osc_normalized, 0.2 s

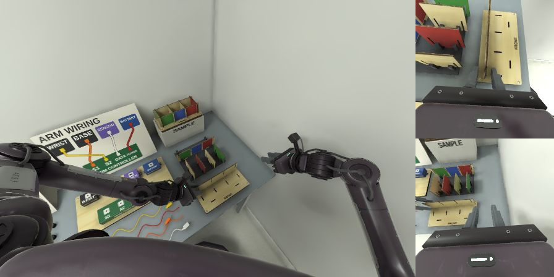R 516 -162 211, 51 49 -71, 69 -72 0, 29. L 390 113 50, 46 -49 -74, -73 -69 0, 28. Base. Head 11 50. Camera 131 15 749, 63 12 -77, 19 -98 0

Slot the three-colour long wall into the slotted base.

[0.000, 0.000, 0.000, 0.000, 0.000, 0.000, 0.48, 0.008, 0.001, 0.240, 0.000, 0.000, 0.000, 0.48, 0.000, 0.000, 0.000, 0.000, 0.000]
